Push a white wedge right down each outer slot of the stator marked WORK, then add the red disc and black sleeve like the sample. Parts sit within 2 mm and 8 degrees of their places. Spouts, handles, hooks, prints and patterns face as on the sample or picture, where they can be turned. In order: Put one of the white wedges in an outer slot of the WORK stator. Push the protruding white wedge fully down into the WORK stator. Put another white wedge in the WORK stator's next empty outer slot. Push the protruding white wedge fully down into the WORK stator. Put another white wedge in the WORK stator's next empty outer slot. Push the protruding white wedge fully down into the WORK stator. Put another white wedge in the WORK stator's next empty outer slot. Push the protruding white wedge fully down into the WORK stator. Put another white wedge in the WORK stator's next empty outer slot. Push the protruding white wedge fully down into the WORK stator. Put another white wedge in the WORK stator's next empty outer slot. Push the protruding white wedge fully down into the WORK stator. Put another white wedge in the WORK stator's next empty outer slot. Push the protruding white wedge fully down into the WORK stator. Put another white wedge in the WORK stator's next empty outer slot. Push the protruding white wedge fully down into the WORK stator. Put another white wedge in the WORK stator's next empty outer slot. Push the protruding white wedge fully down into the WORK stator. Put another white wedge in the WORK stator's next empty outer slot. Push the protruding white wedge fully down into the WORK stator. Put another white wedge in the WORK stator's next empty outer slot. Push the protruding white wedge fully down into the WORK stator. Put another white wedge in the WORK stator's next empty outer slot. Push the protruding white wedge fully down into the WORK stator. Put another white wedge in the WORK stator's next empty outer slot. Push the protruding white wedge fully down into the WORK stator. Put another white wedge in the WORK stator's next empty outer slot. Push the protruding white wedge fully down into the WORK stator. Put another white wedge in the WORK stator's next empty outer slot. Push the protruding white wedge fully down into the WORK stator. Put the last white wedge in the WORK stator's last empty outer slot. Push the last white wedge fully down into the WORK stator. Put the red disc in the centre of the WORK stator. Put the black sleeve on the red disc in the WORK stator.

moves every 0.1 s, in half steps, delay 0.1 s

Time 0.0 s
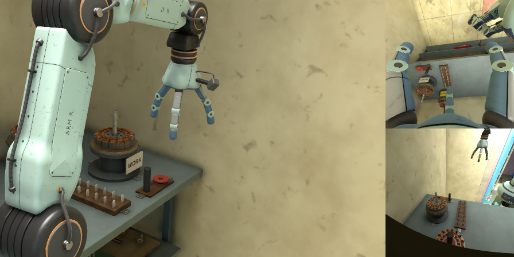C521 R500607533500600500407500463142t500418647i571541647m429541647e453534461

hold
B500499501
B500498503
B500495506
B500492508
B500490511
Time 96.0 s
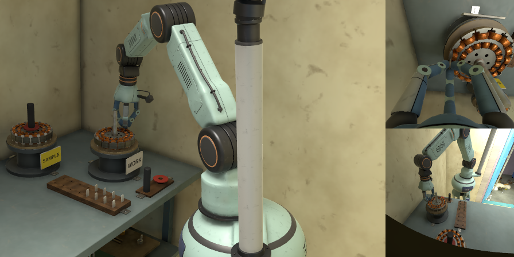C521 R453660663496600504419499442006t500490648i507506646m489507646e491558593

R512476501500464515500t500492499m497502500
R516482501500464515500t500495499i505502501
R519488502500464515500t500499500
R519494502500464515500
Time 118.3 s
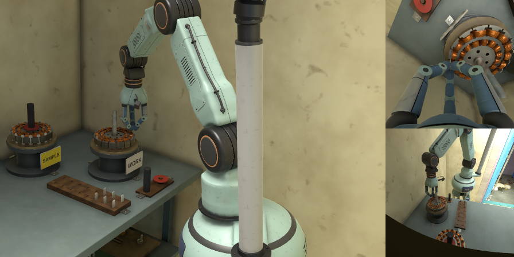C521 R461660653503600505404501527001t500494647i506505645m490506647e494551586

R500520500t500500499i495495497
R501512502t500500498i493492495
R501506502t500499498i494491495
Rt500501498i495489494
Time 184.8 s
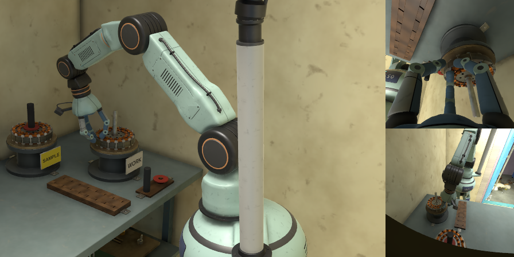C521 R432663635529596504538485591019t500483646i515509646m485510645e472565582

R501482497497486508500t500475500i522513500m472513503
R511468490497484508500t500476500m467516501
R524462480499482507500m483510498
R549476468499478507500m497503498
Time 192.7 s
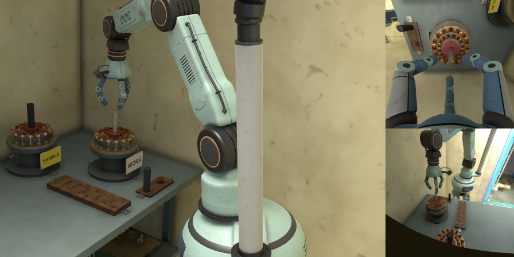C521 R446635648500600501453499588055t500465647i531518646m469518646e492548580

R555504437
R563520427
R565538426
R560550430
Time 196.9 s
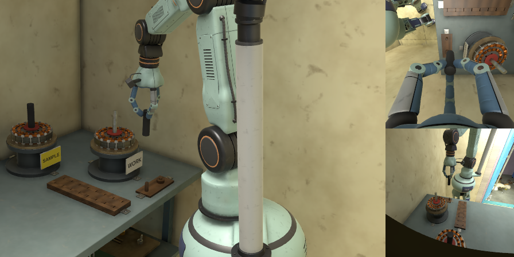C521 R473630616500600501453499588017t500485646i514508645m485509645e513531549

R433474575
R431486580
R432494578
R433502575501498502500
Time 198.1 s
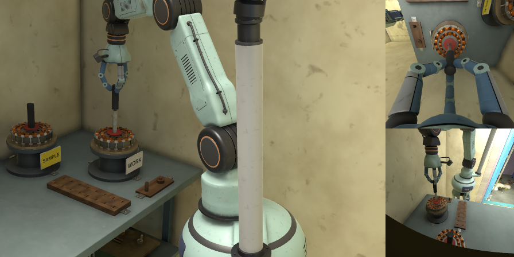C521 R445624649500600500452500588017t500485646i514508645m485509645e494547579

R501508497
R501518497
R499532498
R500546500
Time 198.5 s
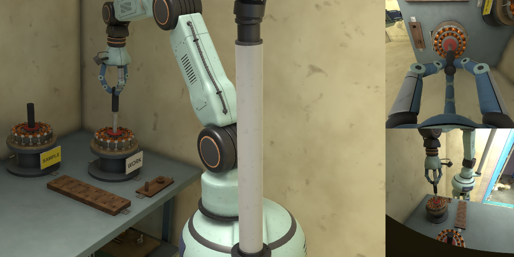C521 R445627649500600500452500588017t500485646i514508645m485509645e494547579

R501556502
R500562500
R500556500
R500546500
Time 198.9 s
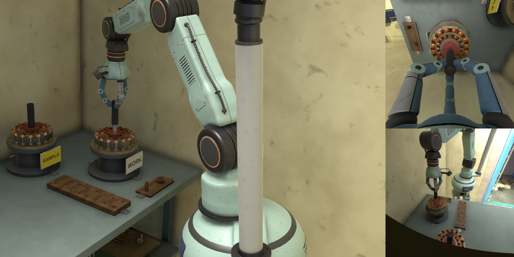C521 R445639649500600500452500588017t500485646i514508645m485509645e492549581

R500534500
R500522500
R500512500
hold
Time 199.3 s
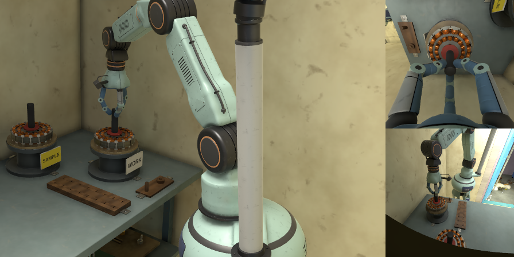C521 R445645649500600500452500588017t500485646i514508645m485509645e491550583

hold
Rt500507497i491495496m509495496
R500504500t500499500i499500500m501500500
Rt500498500i502501500m498501500
Rt500496500i503502500m497502500
Rt500488500i509505500m491505500
Rt500478500i520511500m480511500
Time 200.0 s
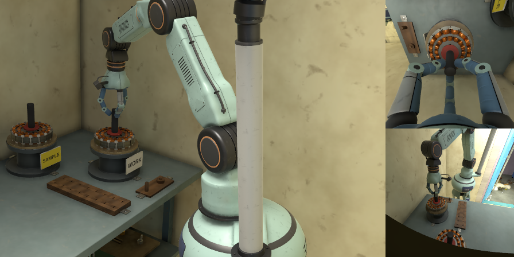C521 R445646649500600500452500588023t500482646i517510646m483510646e490551583

Rt500482501i516509501m485508501
Ri510506501
hold
hold
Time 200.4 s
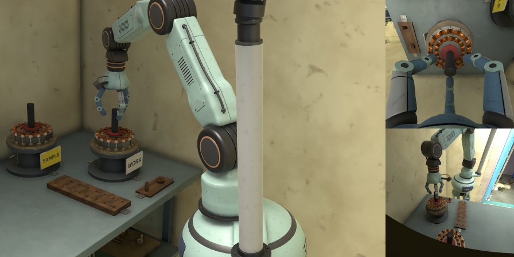C521 R445646649500600500452500588060t500462647i533519647m467519646e490551583

R500498500
R500496500
R500486500
R500468500
R499448498
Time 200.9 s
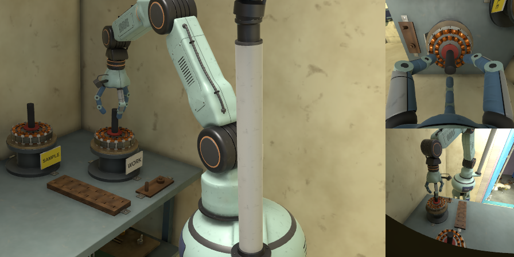C521 R445644649500600500452500588060t500462647i533519647m467519646e491550582

R497436493
R491440476
R480456452
R472474429
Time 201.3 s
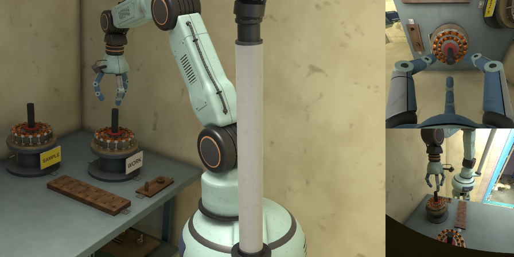C521 R444631645500600500452499588060t500462647i533519647m467519646e493547578

R466480417
R465482415
R467482418
R473486433
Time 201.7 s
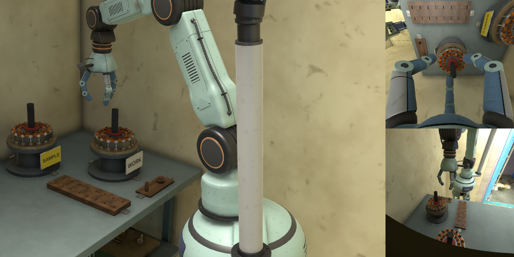C521 R435626625500600501452499588060t500462647i533519647m467519646e494541565

R481490454
R490494474
R496498491
hold
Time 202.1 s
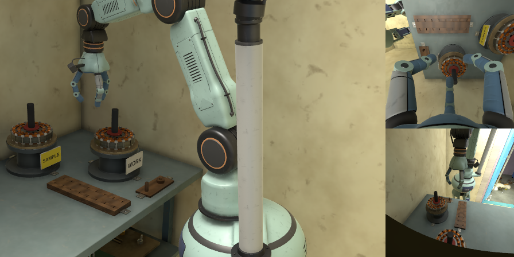C521 R433625618500600501452499588060t500462647i533519647m467519646e495539562

hold
hold
hold
hold
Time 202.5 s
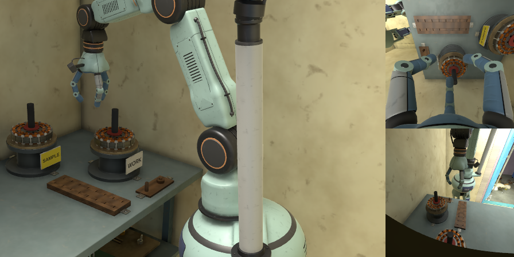C521 R432625618500600500452500588060t500462647i533519647m467519646e494539562

hold
hold
hold
hold
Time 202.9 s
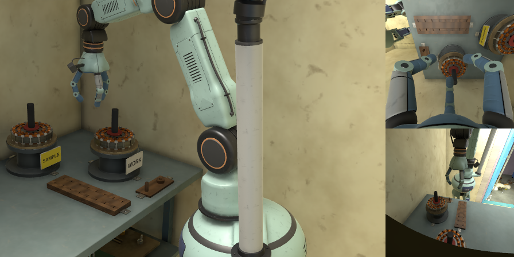C521 R432625618500600500452500588060t500462647i533519647m467519646e494539562

done
